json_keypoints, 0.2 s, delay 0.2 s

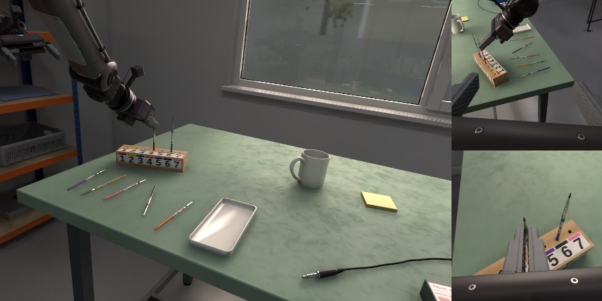R 540 -348 129, 80 1 -60, 1 -100 0, 3. L 428 16 275, -13 -93 -33, -97 19 -13, 110. Camera -103 -964 380, 82 46 -34, 52 -85 9
{"right": {"points": [444.1, -349.4, 201.3, 539.6, -336.7, 128.9, 539.8, -360.1, 128.9]}, "left": {"points": [443.8, 127.6, 314.6, 364.4, 27.6, 266.4, 491.0, 3.4, 283.3]}}

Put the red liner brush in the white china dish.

{"right": {"points": [444.1, -349.7, 242.4, 539.8, -338.6, 170.1, 539.9, -358.6, 170.0]}, "left": {"points": [443.7, 127.5, 314.7, 364.3, 27.5, 266.4, 490.9, 3.3, 283.4]}}
